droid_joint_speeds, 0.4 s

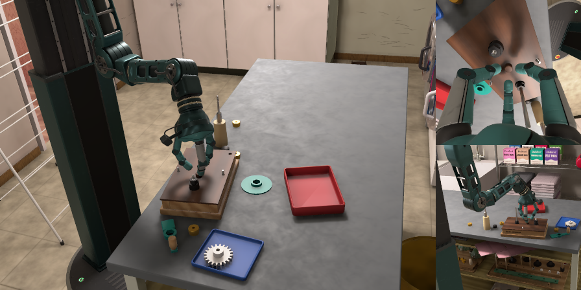R joints -3 4 97 -22 -68 -146, 465 -16 86, 0 0 -100, -88 48 0, 31, tips 0 -24 152, 20 12 153, -21 12 153. Torso joints 822. Base. Camera 1213 -666 747, -61 59 -52, 73 68 -7

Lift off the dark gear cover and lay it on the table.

[0.00, 0.00, -0.15, -0.03, 0.13, 0.08, 0.78, 0.000, 0.000, 0.000, 0.000, 0.000, 0.000, 0.000, 0.000, 0.000, 0.000, 0.000, 0.000, 0.000]
